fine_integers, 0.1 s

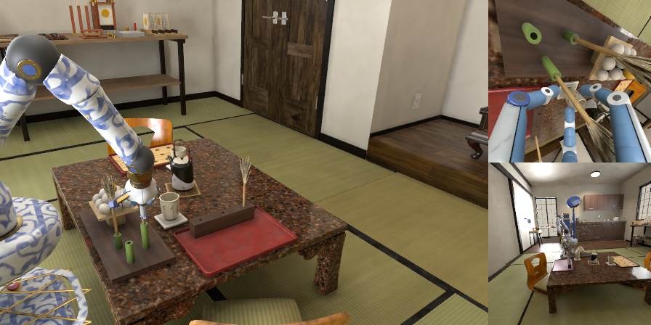R 454 -6 500, 14 52 -84, 22 81 54, 37, tips 0 -26 146, 23 13 147, -23 14 147. Base. Camera 150 -1015 1099, 51 76 -40, 83 -55 2
45447,-626,50017,3930,29245,8569,3735,0,-2623,14607,2326,1348,14650,-2324,1357,14651,0,0,0

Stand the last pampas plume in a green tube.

45030,-2053,49995,3929,29244,8569,3441,0,-2423,14607,2126,1247,14650,-2124,1257,14651,1,1,0
